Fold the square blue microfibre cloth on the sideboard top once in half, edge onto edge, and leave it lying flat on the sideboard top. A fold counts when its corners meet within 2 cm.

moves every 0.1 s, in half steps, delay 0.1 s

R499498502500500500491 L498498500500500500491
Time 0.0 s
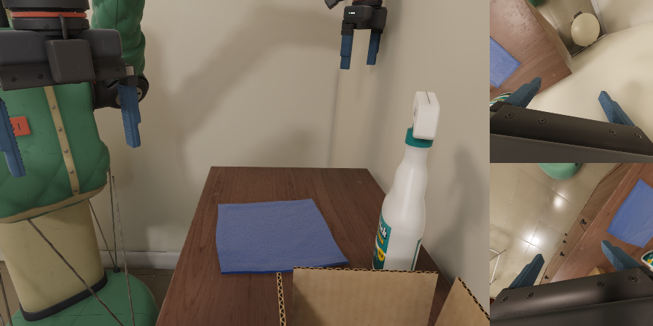C524 R454535331500600500574500567110e343498274 L569525451500600500574500567110e455433409

R506504515500496500500 L490506492500496500500
R515512535500488500500 L479516474500490500500
R515512535500486500500 L478518473e490512478
R506504517 L489508488500496500500e499492511
Le506480530
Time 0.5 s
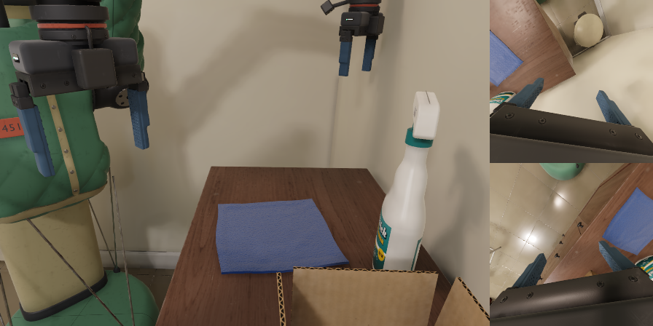C524 R457537336500600500569500572101e349499275 L566529446500600501571500571101e452433407

R499496504500500500485 L497496505500500500485e509480535
R511508526500492500500 L485510483500494500500e498496507
R530526560500478500500 L463534452500484500500e482520461
R532526560500476500500 L462536448500484500500e479520460
R516512531 L480518472500492500500e495500497
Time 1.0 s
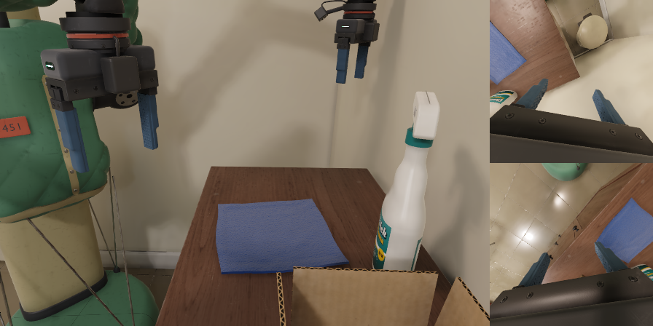C524 R461541345499600500560500580086e358501277 L560534439500600501565500576086e447431408

Le509484529
R496494507500500498485 L495494505498500499485e513480536
R512508532499490498500 L481512482498492501500e503498503
R533528564500476500470 L460538450500482500477e486522460
R547542585500468502500 L449556429500476500500e477520458
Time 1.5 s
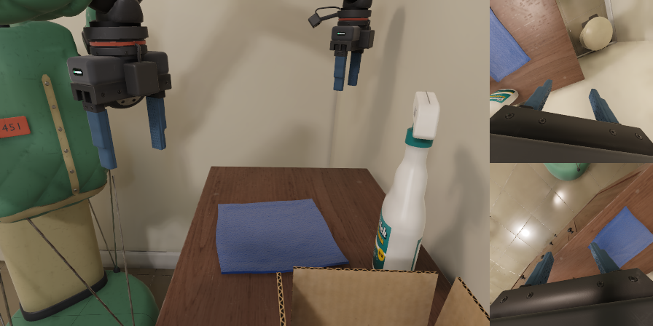C524 R465544353500600500553500585055e365502279 L556538434500600500559500581056e444427411

R548544589500466500493 L448558427500476500492e483500492
R537536579500470498500 L454546444500480500500e495490512
R525528564499478498500 L461534461500484500500e500500500
R513514536500488500500 L478518477498490501500
hold
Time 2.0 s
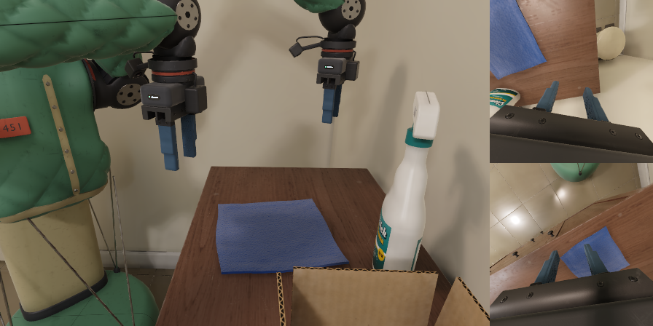C524 R474553371500600500531501595048e383505286 L546550420500600500545500590048e439426411

L497498497
hold
hold
hold
R496496501
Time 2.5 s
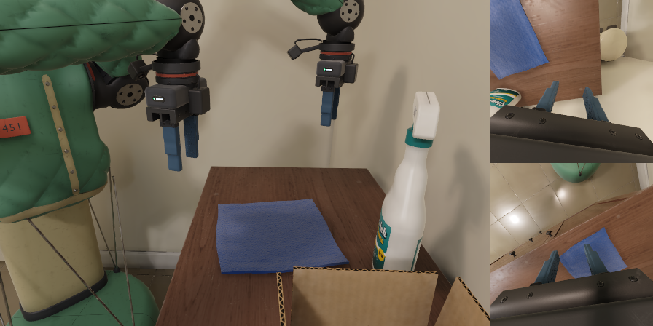C524 R474554371499600500531500595048e383506286 L546550420500600500544500590048e439426411

R496494501 L496494501
R496494501
hold
hold
hold
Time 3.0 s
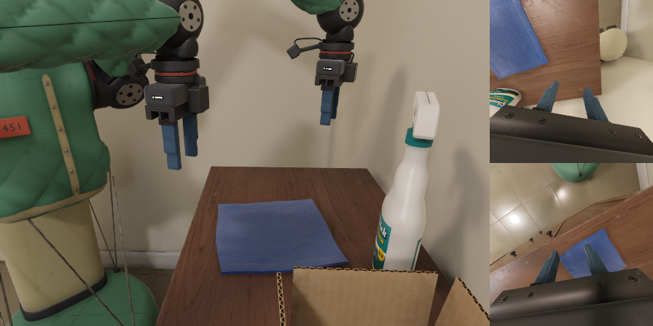C524 R474553371499600500531500595048e383505286 L545550420500600500544500590048e439426411

hold
hold
hold
Re499502496 Le515502488
hold
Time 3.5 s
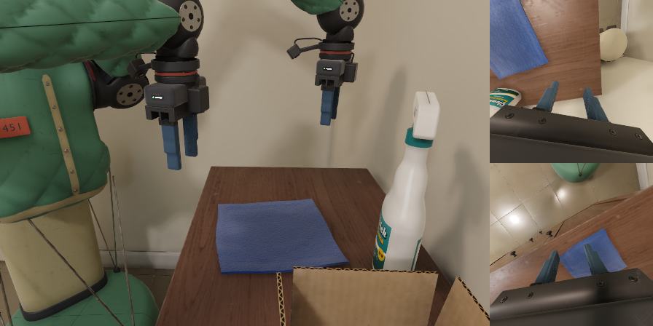C524 R474553371499600500531500595048e383505286 L545550420500600500545500590048e439425411

R498498500e501500496 Le521496486
Re501502496 Le521496486
Re501498496 Le524492488
Re501500496 L496500501e524494488
Re501498496 Le526492487
